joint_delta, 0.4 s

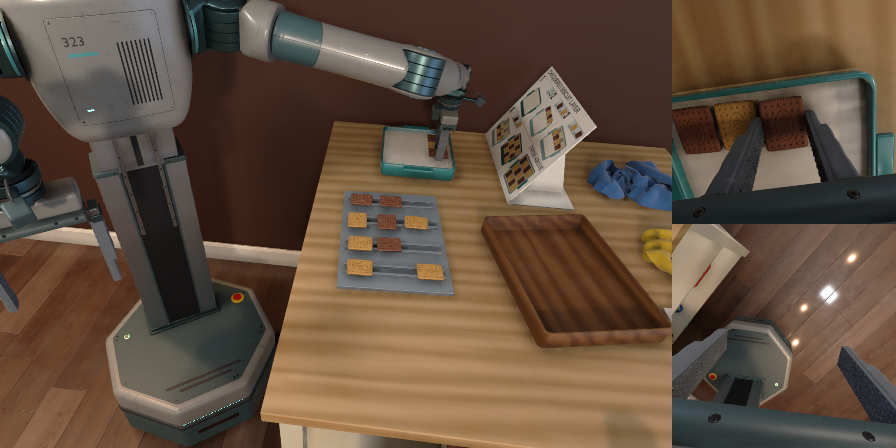R joints 86 40 -80 123 -88 98 -97, 495 -164 264, 0 0 -100, 0 -100 0, 128. L joints 77 48 117 76 93 67 109, 144 866 49, -7 5 -100, 82 -57 -9, 47. Torso joints 798. Base. Camera 1077 -31 774, -67 38 -64, 47 88 3

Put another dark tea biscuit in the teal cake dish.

L502500497501499502500515 B500500500
